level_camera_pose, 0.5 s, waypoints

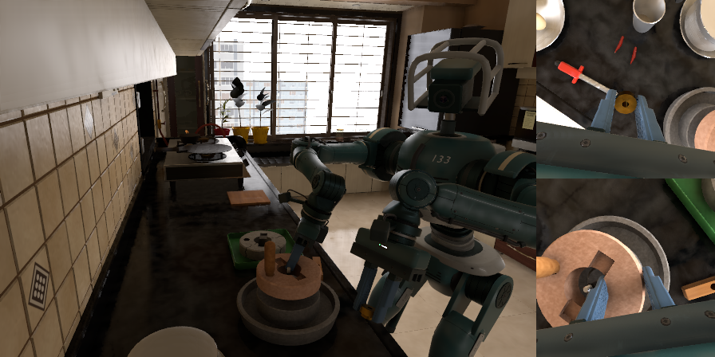R 65 439 791, -37 93 3, 21 5 98, 46. L 171 367 504, -31 92 -23, -61 -1 79, 27. Base. Camera 552, 0 28 96, 100 -1 0
R516610448463593503521505598046 L543592376469592477439499579027 B500500500

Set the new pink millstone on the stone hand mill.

R516617448463593500520508598037 L543591376469592477439499579000
